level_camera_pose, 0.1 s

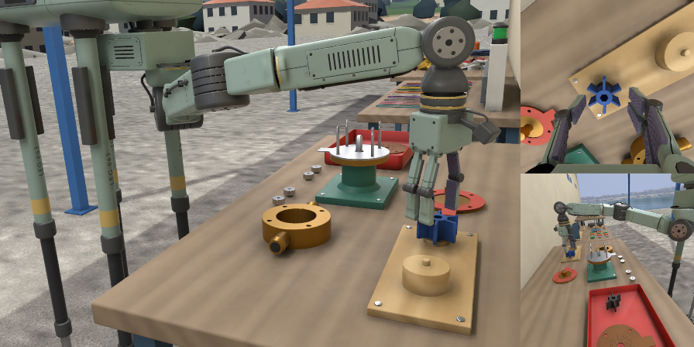R 260 276 708, 0 100 0, -82 0 -58, 68. Base. Camera 350, -1 29 96, 100 5 0
R565569427500600500418500442068 B500500500

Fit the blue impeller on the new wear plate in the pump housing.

R565574427500600500418500443068
